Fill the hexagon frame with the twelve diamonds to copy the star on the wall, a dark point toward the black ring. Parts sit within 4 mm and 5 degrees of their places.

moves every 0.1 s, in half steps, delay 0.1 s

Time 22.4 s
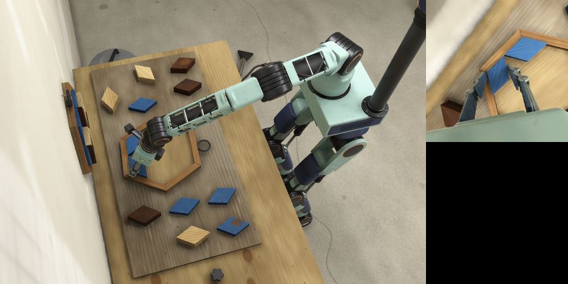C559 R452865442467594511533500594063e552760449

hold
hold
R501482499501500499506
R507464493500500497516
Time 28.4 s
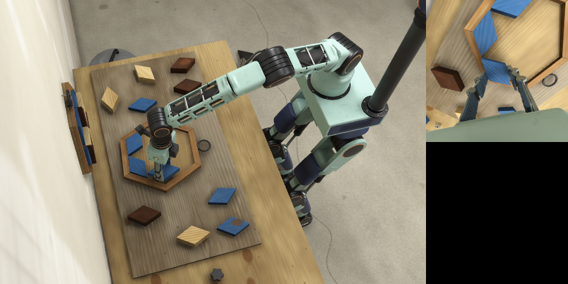C559 R475858435500600501533499594054e553751455

hold
R499504499499500499500
R499508499
R499512499499500499500
R500514500
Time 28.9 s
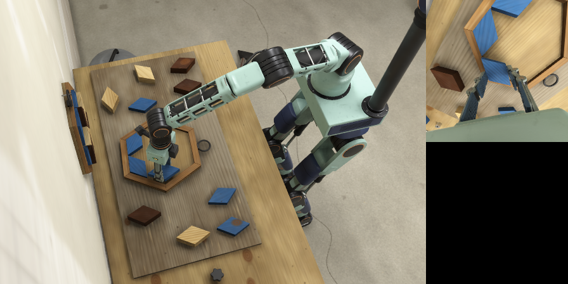C559 R475860434500600500533500594054e552752455

R500516500
R500518500
R500516497
R500512494
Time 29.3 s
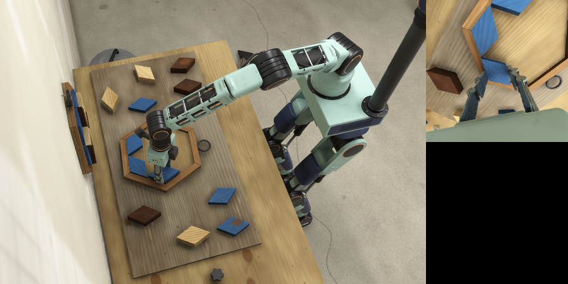C559 R475863434501600500533500594054e551754455

R501510496
R503508497500500500510
R501504499500502500509
hold
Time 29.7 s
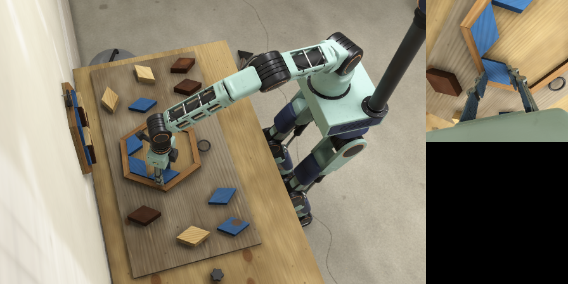C559 R475865434500600500533500594056e551755454

hold
hold
hold
R501480499500500500506
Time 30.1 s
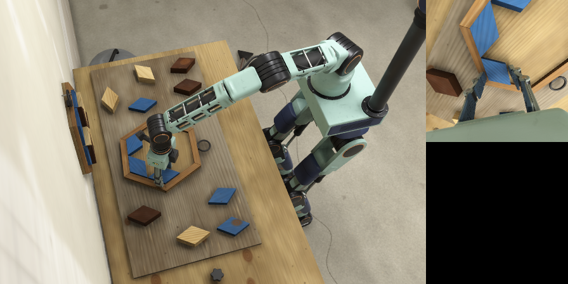C559 R475865434500600500534500594063e551755454

R510462496500498500516
R537458489500492500500
R566466478500488500500
R585478471500484500500
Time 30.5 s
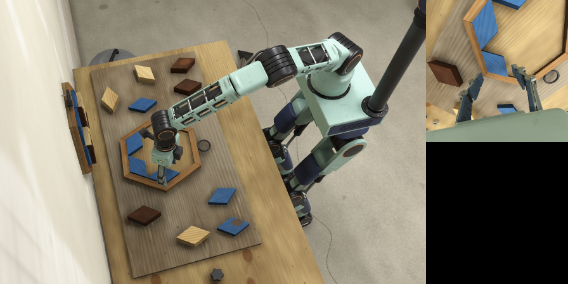C559 R483857431500600500529500596079e557746454

R596488468500482500500
R595496470501482499500e561456484
R596498468501482499500
R596500468501482499500
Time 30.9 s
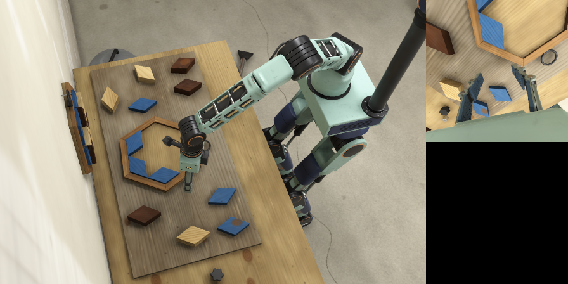C559 R504856424500600500516500599079e571735451

R595502470500482500500
R583506473499484499500
R571510477500488497500
R545512486501492499500
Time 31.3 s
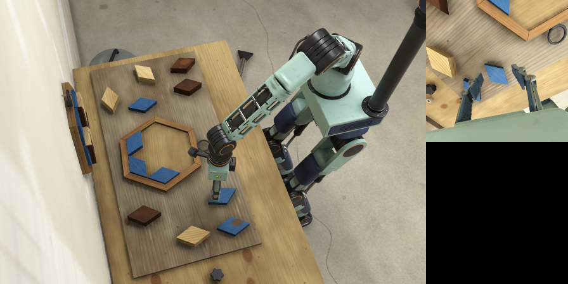C559 R522857418500600499504501600079e580729450

R523510491
R508506497
hold
hold
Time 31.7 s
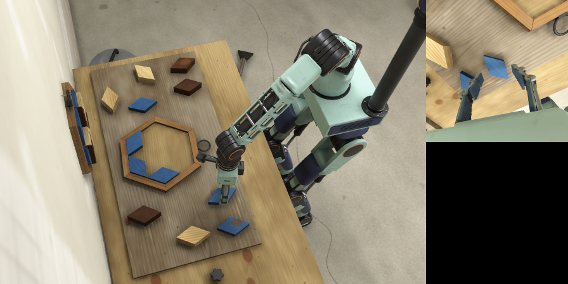C559 R525859417500600500503500600079e581729449

hold
hold
R497516500499498499500
R499530499
R499536499
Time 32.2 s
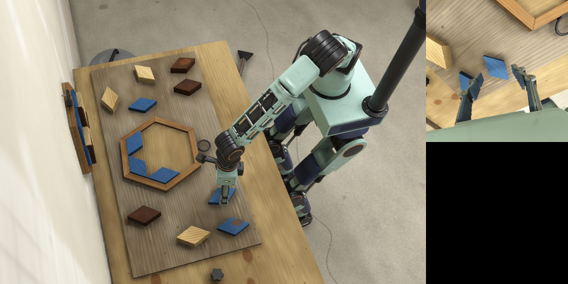C559 R525862416501600499502501600079e580731449

R500534500500500500488
R500526500
R500514500
R500504500
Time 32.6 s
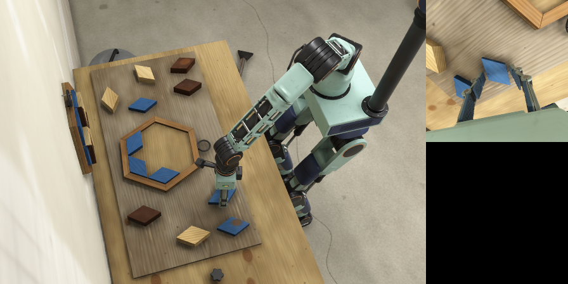C559 R525867416501600499502501600067e577734447

hold
hold
R500500500500500500480
hold
hold
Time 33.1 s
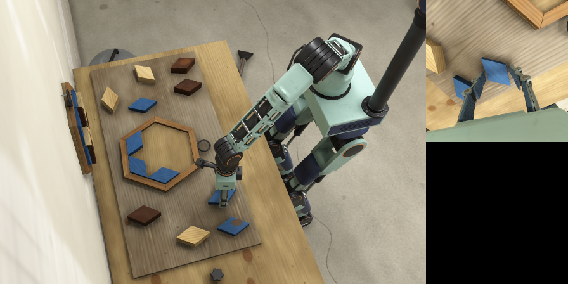C559 R525868416501600499502501600063e577734447

hold
hold
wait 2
R500500500500500500490
hold
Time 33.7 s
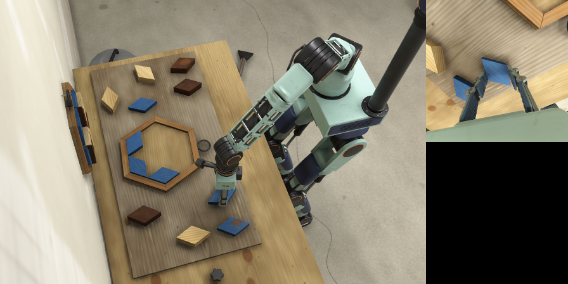C559 R525868416501600499502501600054e577734447

hold
hold
hold
R500482500
R497464503500498500500
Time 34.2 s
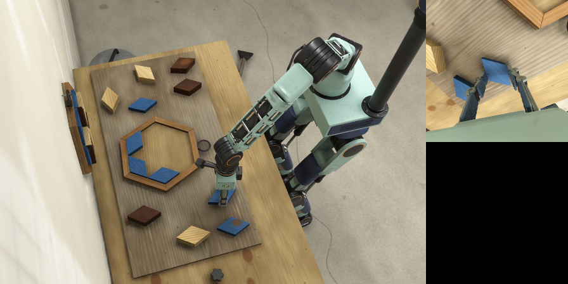C559 R525867417501600499502501600054e578733447

R485450516500490500500
R469448531501480499500
R456460544501472499500
R448476550500468500500
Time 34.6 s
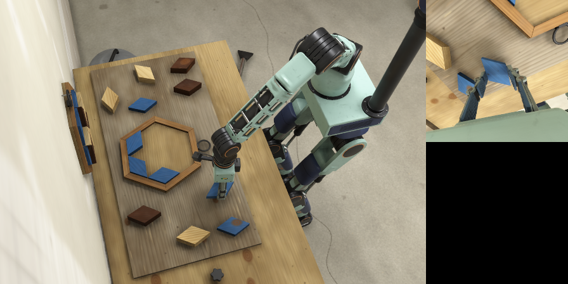C559 R520857421501600499491501600054e577728454

R447490551500466500500
R447496554500466500500e469504526
R447500554500466500500
R447500554500466503500
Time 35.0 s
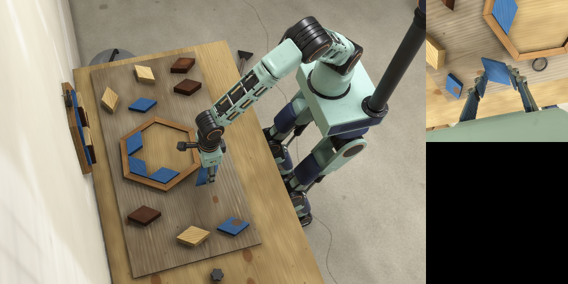C559 R509855433501600500466501594054e569729460

R447504554500466503500
R448506553500466500500
R454510547500470500500
R461514540501476501500
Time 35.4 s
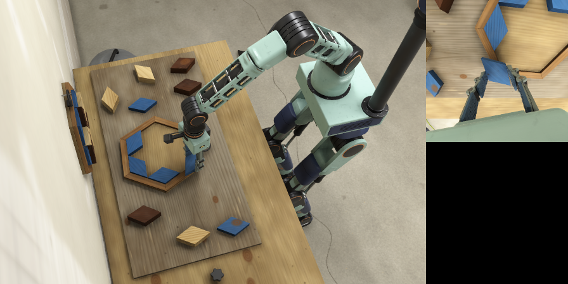C559 R497855445501600500443500582054e561731467

R476516524500484503500
R489516511499492501500
R496508504
hold
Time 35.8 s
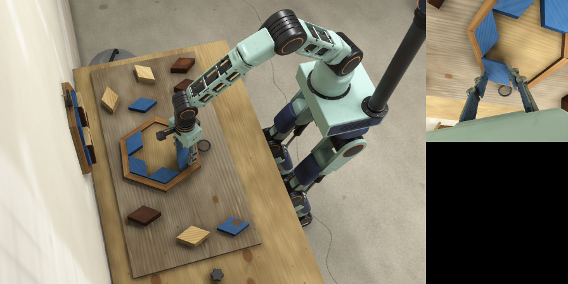C559 R493859449500600499435500576054e558733469

hold
R500500500
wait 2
R501504501501500499500
R501506504
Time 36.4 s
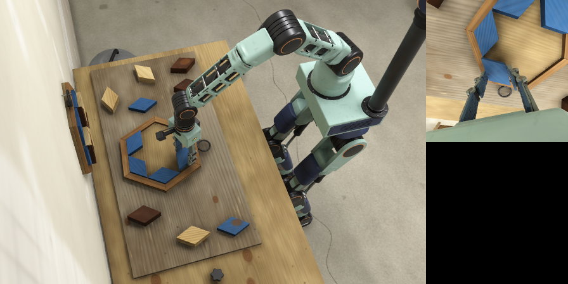C559 R493859450500600500435500576054e558733469

R500510503
R501514501
R501518499
R500518500
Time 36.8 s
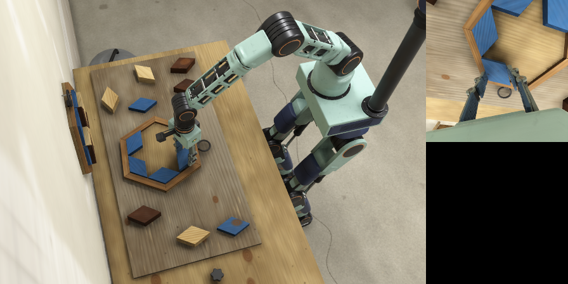C559 R493862450501600500435500576054e556735468

R501516499
R504512499
R506510500
R503506500500500500510
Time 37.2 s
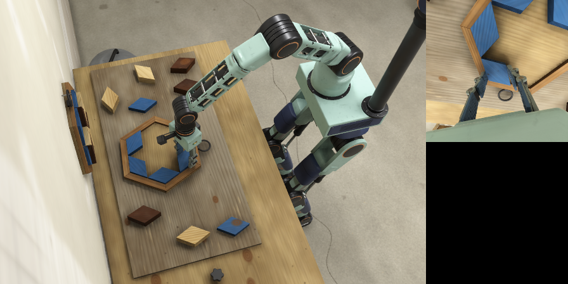C559 R493865450500600500435500576054e556736468

R500504500501500499509
hold
hold
hold
